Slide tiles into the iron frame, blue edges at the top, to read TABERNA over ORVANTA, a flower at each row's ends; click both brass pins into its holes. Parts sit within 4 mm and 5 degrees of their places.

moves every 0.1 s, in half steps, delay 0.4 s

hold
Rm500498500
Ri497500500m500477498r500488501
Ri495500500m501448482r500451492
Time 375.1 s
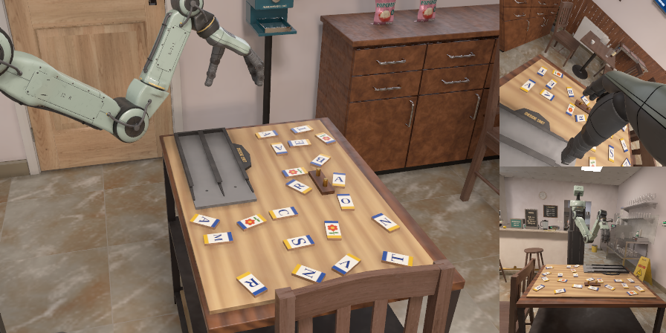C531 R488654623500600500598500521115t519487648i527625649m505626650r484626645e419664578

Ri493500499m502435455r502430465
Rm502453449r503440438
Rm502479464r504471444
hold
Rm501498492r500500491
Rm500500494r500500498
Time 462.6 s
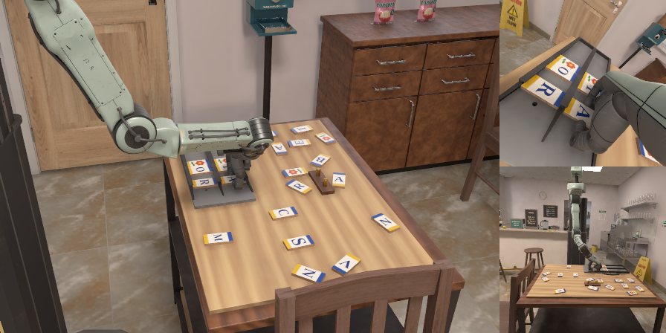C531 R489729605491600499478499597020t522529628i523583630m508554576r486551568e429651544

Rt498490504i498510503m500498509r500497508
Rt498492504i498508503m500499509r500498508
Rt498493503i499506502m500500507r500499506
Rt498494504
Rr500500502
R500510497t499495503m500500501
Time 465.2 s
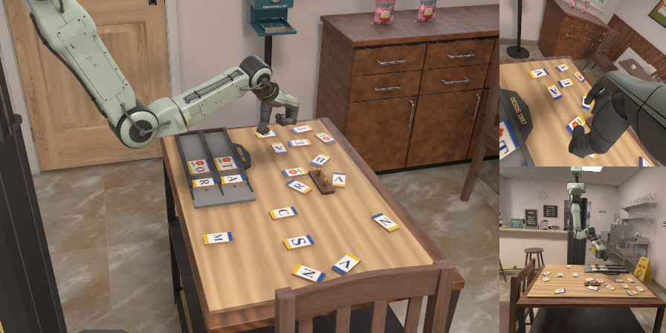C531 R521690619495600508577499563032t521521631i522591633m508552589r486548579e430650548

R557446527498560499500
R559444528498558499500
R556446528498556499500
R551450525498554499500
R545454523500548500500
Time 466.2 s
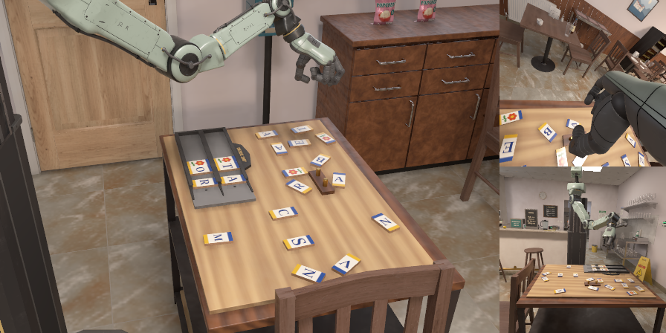C531 R553660634505600508591499459032t521521631i522591633m508552589r486548579e457618582

hold
R501500498500502500500
hold
hold
R499502502
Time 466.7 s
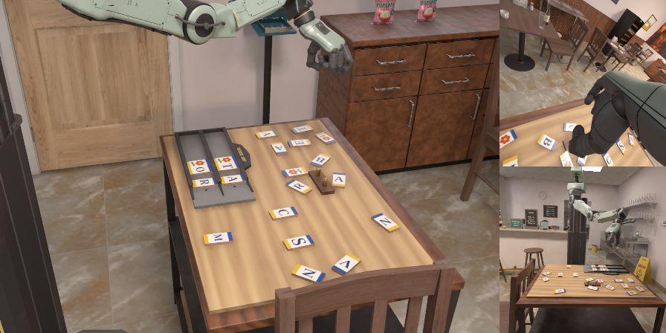C531 R559654637506600506581498442032t521521631i522591633m508552589r486548579e464601590

R499506502e500510500
R500516500e500518500
R501524498e500526500
R501532498e500534500
R500540500e498542499
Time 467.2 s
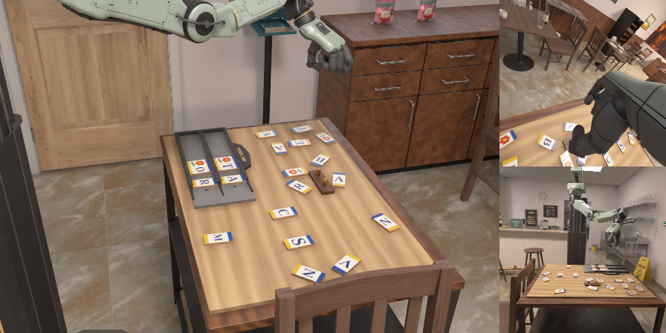C531 R559655637506600506581498441032t521521631i522591633m508552589r486548579e464602590

R500546500e498544499
R500552500e500544500
R500550500e500544500
R500546500e500544500
R500542500e498544499
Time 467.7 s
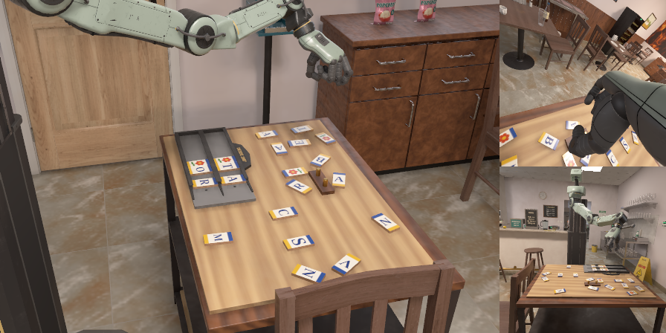C531 R559665637506600506581498442032t521521631i522591633m508552589r486548579e464611590

R500542500e498544499
R500544500e500544500
R500546500e500544500
R500544500e498544499
R500542500e498544499
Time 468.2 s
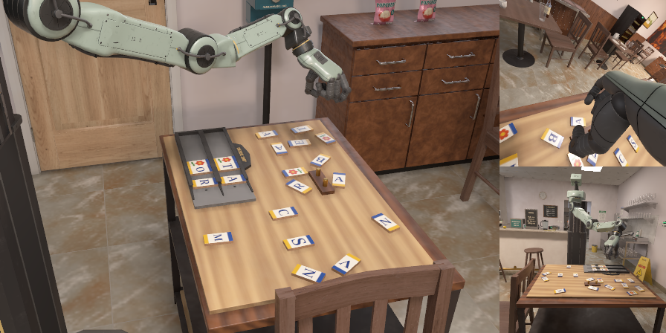C531 R559678637506600506581498442032t521521631i522591633m508552589r486548579e464624590

R498544499e498544499
R498540499e498542499
R500536500e500540500
R500538500e500540500
R500542500e500540500
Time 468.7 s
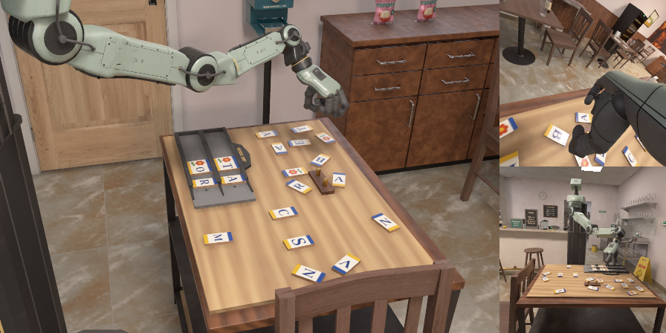C531 R559691637506600506581498442032t521521631i522591633m508552589r486548579e464636590

R500542500e500542500
R500540500e500544500
R500542500e500544500
R500544500e500544500
R501542498e500544500
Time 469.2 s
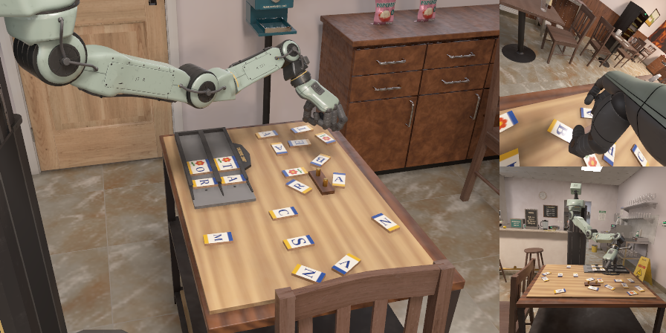C531 R559702637506600506581498442032t521521631i522591633m508552589r486548579e464647590

R501542498e500544500
R500542500e500544500
R500538500e500544500
R500528500e500542500
R500520500e500528500
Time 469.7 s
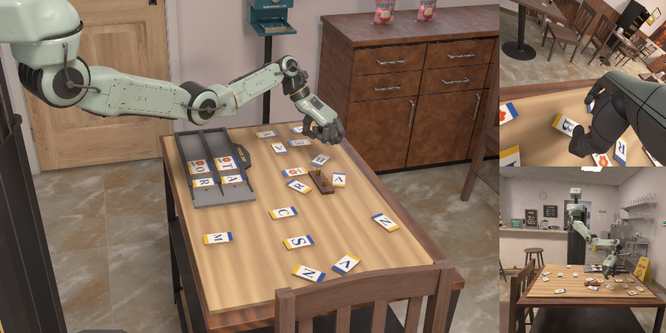C531 R559713637506600506581498442032t521521631i522591633m508552589r486548579e464657590

R500512500e498512499
hold
hold
hold
R499526502
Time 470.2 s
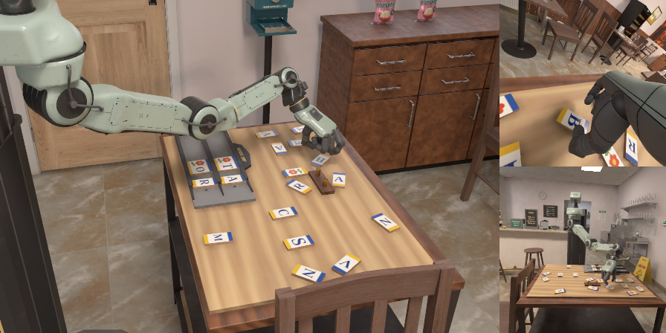C531 R559722637506600506581498442032t521521631i522591633m508552589r486548579e464668590

R498546503
R499546502
R500536500
R500528500
R500520500
hold
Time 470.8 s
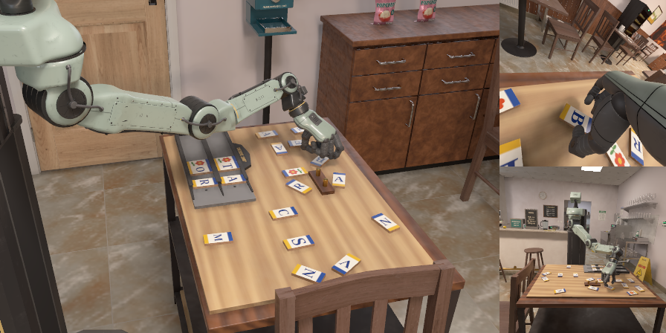C531 R559728637506600506581498442032t521521631i522591633m508552589r486548579e464668591

R500516497
hold
hold
Rt501501499i500498498
Rt502505499i501495498
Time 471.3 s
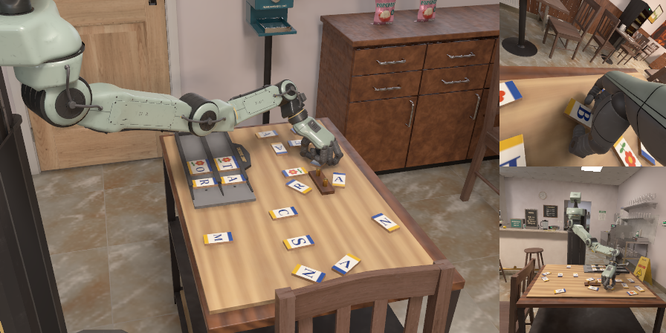C531 R559732637507600506581498442031t521522630i522591632m508552589r486548579e464666591

hold
Rt501504500i501495500
Ri500495500
Rt500504500i500495500
Rt500504501i500495501
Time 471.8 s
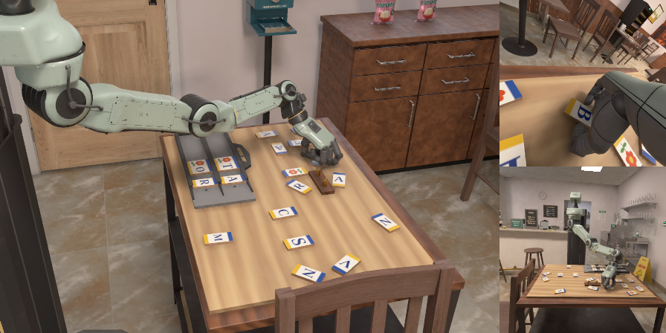C531 R559732637507600506581498442027t522524628i522588630m508552589r486548579e464667591

Rt500504501i500496501
Rt500502501i500500501
Rt500501500i500499499
Rt501504499i501496498m500500497r500501497
Rt501505499i501494498m500500496r500500496
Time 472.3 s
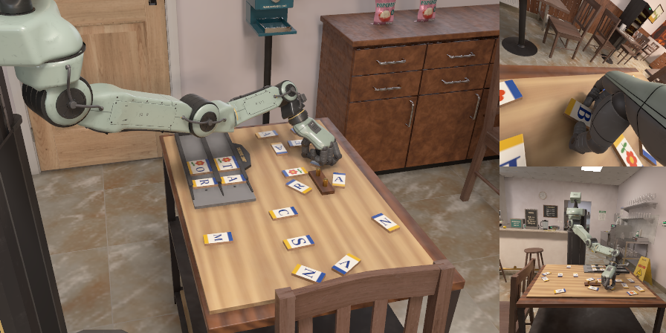C531 R559732637507600506581498441020t522527629i523581631m508552589r486548579e464667591

R500508497
R500500497t500505499i501493498m500500496r500500497
R501488498m500500496r500500497
R501476498500500500500i501493498m500500496r500501497
R498468499t500505498m500500496r500501497
R494464495500494500500m500500496r500501497
R491460491500488500500
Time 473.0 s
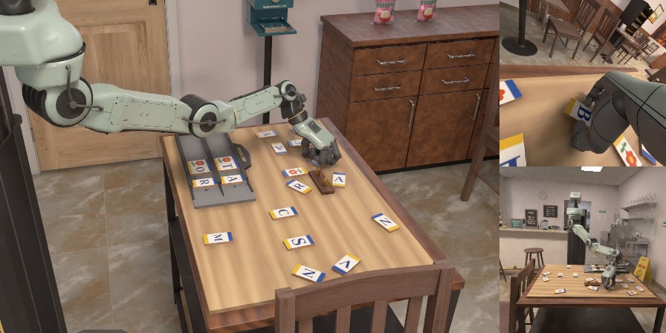C531 R559732637506600506581499441018t523529628i523581630m508552585r486548575e464667591

R485466487500484500500m500501497r500501497
R480478483500478500500
R476490478500474500500
R473494476500472500500m500501499r500501499
R475496480500474500500
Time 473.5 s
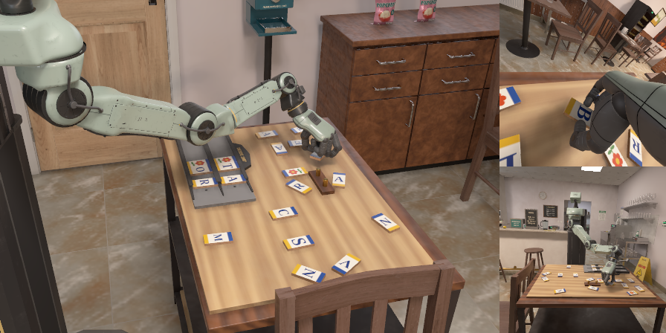C531 R558724636506600507584499445018t523530629i523581630m508553578r486550570e462673588

R480500483500478500500
R488500489499486502500
R496500495
hold
hold
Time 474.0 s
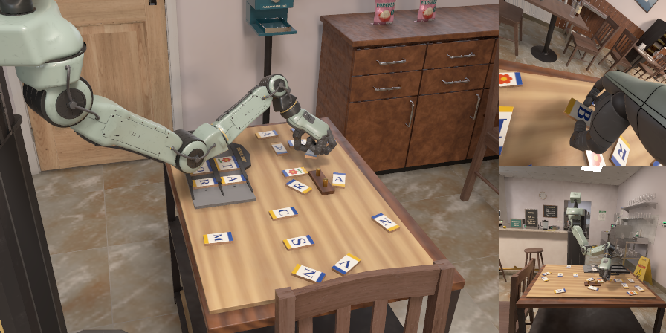C531 R550720630505600508595498469019t523530629i523581630m508554576r486551568e454691578

R500500500
hold
R500502500e497494498
Re495488496
Re495484496
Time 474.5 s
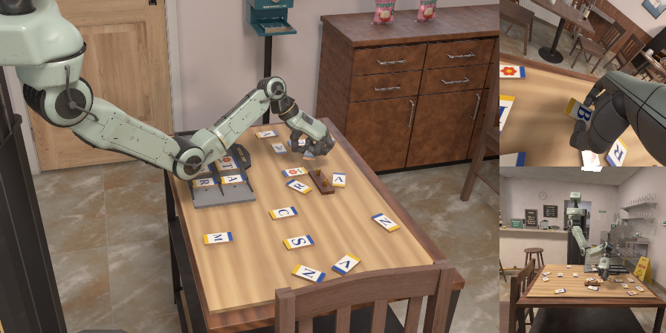C531 R549720629504600508596499473019t523530629i523581630m508554576r486551568e454692577

Re494482495
Re494476495
Re492472494
Re492470494
Re492470494
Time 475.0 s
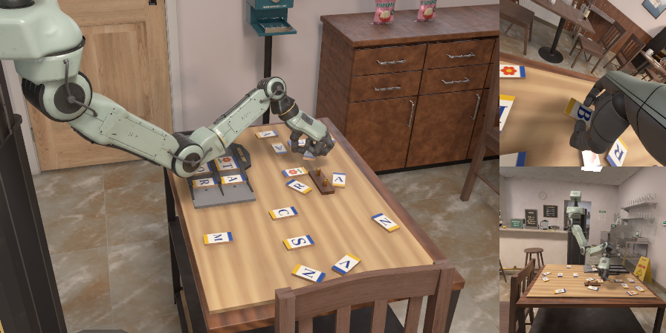C531 R549720629504600508596499472019t523530629i523581630m508554576r486551568e454690577

Re494470495
Re494470495
Re494470495
Re495468496
Re495472496
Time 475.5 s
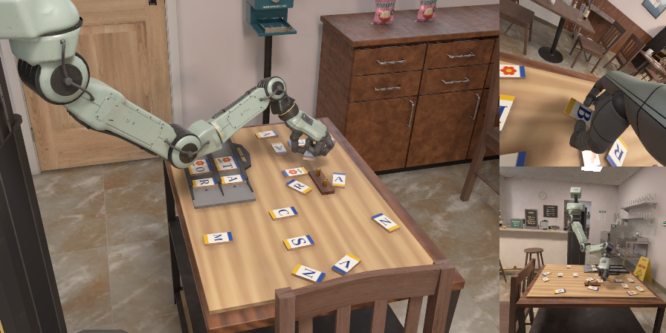C531 R549720629504600508596499472019t523530629i523581630m508554576r486551568e452680575

R500498500e497478498
Re497484498
hold
hold
hold
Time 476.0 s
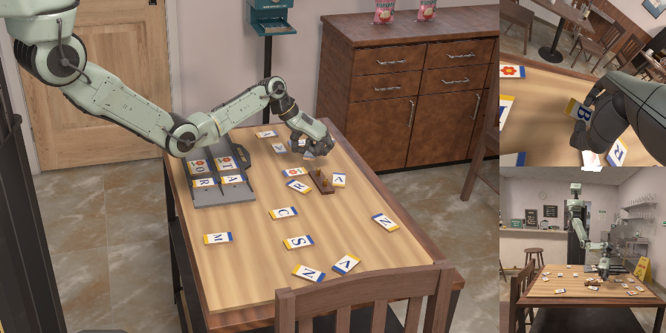C531 R549720629504600508596499472019t523530629i523581630m508554576r486551568e451673575

hold
hold
R490496493500492500500
R482496484500480500500
R470498473500468500500
R460498466500458500500
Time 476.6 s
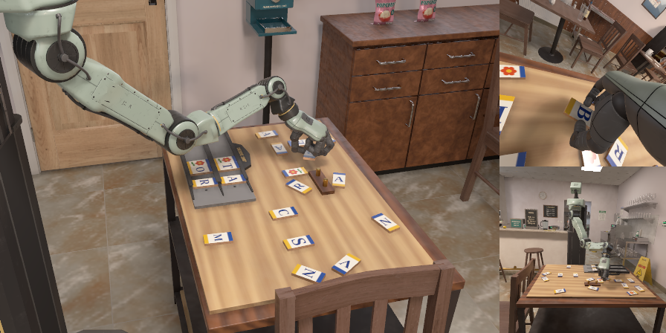C531 R550720629504600508596498472019t523530629i523581630m508554576r486551568e451671574

R453498459502448501500
R448498455502442501500
R444500452500440500500
R442502451500438500500
R442502451500436503500
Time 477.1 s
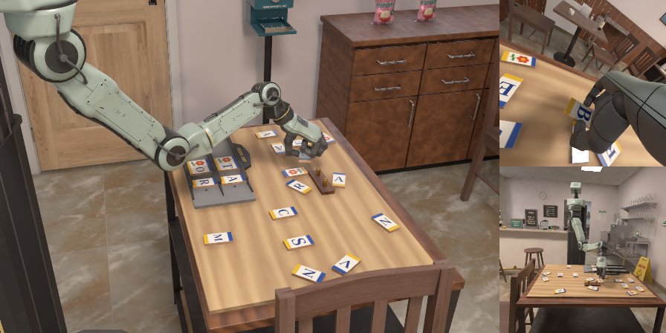C531 R542720623502600508600498500019t523530629i523581630m508554576r486551568e442683562

R442500451500436503500
R441500452500436503500
R442500453500436503500
R442500453500436503500
R441502452500436503500
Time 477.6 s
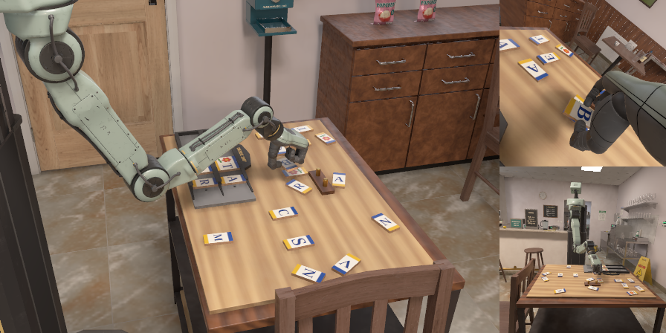C531 R526720610497600508583498556019t523530629i523581630m508554576r486551568e432692546

R441502452500434503500
R441504452498434503500
R442508453498438503500t498505498
R444514455499440504500
R455514463498452503500
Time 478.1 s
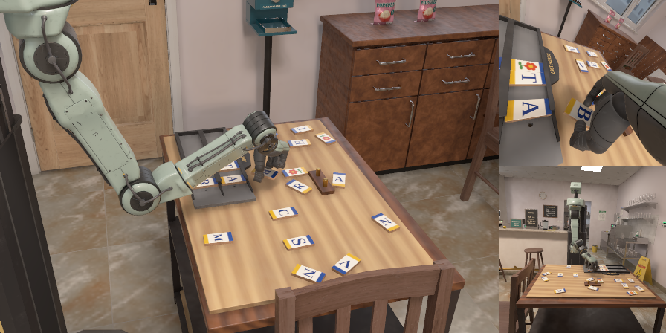C531 R509720597494600505535497594019t523530629i523581630m508554576r486551568e430694539

R469512475498466503500
R483508486498480503500
R495502494
hold
hold
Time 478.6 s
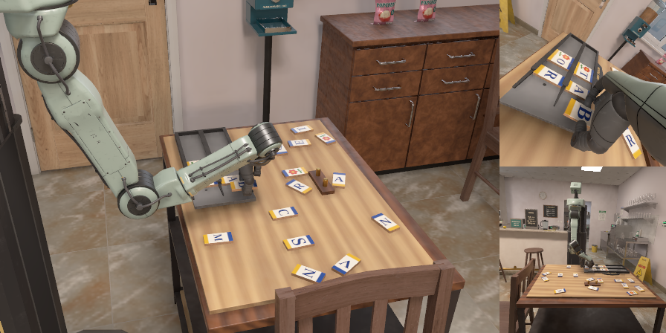C531 R495722585493600501483498599019t521530629i523582631m508554576r486551568e430694537

R499514502499506502500
R496526505500510503500
R496526505t501505498
R498518506500502500500
R498510513
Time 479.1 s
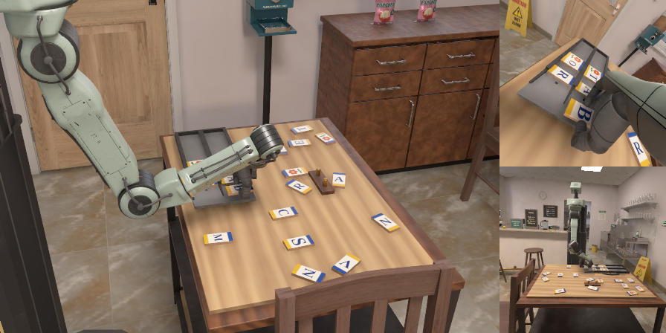C531 R493723584492600500478499597019t521530629i523582631m508554576r486551568e431694537

R495506521
R491506533
R489506546
R487504552
R489504553
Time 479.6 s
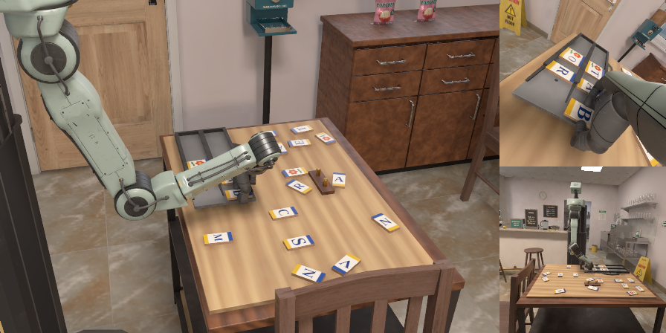C531 R492729587490600500482498598019t522530629i523581631m508554576r486551568e428695537

R487504555
R488504551
R491504530
hold
R499504502
